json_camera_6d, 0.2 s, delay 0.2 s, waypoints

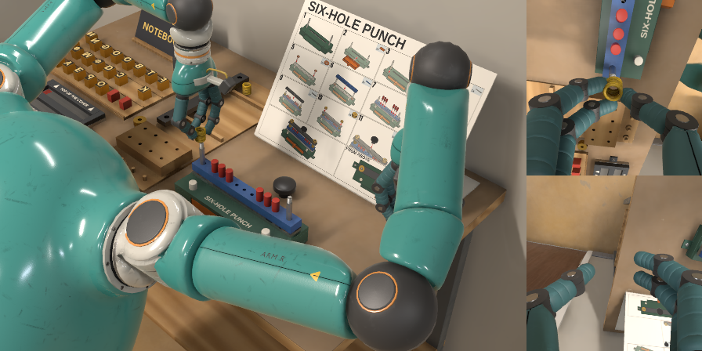R 211 56 1029, -1 77 64, -86 -32 39, 40, tips 0 -29 146, 12 28 146, -12 28 146. L -118 -84 1313, -1 77 63, -61 50 -62, 6, tips 0 14 145, 12 -15 146, -12 -3 145. Base. Camera 909, 1 -77 -64
{"right": {"position": [0.211, 0.056, 1.029], "rotation": [-0.505, 0.547, -0.668, -0.863, -0.324, 0.387], "gripper": 0.040, "thumb": [0.000, -0.029, 0.146], "index": [0.012, 0.028, 0.146], "middle": [-0.012, 0.028, 0.146]}, "left": {"position": [-0.118, -0.084, 1.313], "rotation": [0.794, 0.389, -0.467, -0.608, 0.501, -0.616], "gripper": 0.006, "thumb": [0.000, 0.014, 0.145], "index": [0.012, -0.015, 0.146], "middle": [-0.012, -0.003, 0.145]}, "base": [0.000, 0.000, 0.000]}

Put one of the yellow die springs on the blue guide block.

{"right": {"position": [0.211, 0.055, 1.029], "rotation": [-0.513, 0.545, -0.663, -0.858, -0.330, 0.393], "gripper": 0.040, "thumb": [0.000, -0.029, 0.146], "index": [0.012, 0.028, 0.147], "middle": [-0.012, 0.028, 0.147]}, "left": {"position": [-0.116, -0.079, 1.319], "rotation": [0.785, 0.394, -0.478, -0.619, 0.495, -0.609], "gripper": 0.000, "thumb": [0.000, 0.007, 0.142], "index": [0.012, -0.007, 0.144], "middle": [-0.012, -0.002, 0.144]}, "base": [-0.001, 0.000, 0.000]}
